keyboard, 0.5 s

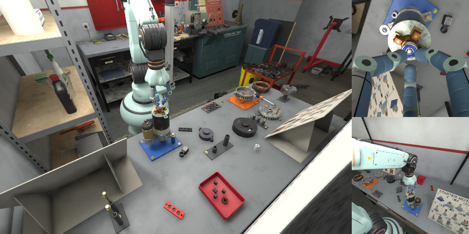R -75 380 560, 0 100 0, 57 0 -82, 14, tips 0 -13 147, 14 8 148, -14 8 148. Base. Camera 658, -1 65 76, 100 1 0

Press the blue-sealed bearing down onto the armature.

> a1 f12 x3
